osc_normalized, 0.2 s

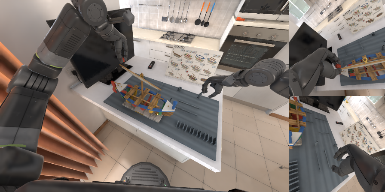R 452 -322 1114, 0 0 -100, 95 31 0, 23, tips 15 28 124, 23 66 125, 6 67 126, -10 40 66, -22 39 59. L 510 129 1270, 0 0 -100, -98 20 0, 10, tips 15 -33 124, 24 -57 126, 6 -59 125, -10 -42 59, -21 -40 54. Base. Head 3 47. Camera 71 2 1485, 68 3 -73, 5 -100 0

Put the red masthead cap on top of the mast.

[0.000, 0.000, 0.000, 0.000, 0.000, 0.000, 0.51, 0.000, 0.000, 0.000, 0.000, 0.000, 0.000, 0.000, 0.000, 0.000, 0.000, 0.000, 0.000, 0.000, 0.000, 0.000, -0.058, -0.260, -0.019, 0.000, 0.000, 0.000, 1.00, 0.000, 0.000, 0.000, 0.000, 0.000, 0.000, 0.000, 0.000, 0.000, 0.000, 0.000, 0.000, 0.000, 0.000, 0.000, 0.000, 0.000, 0.000, 0.000, 0.000]
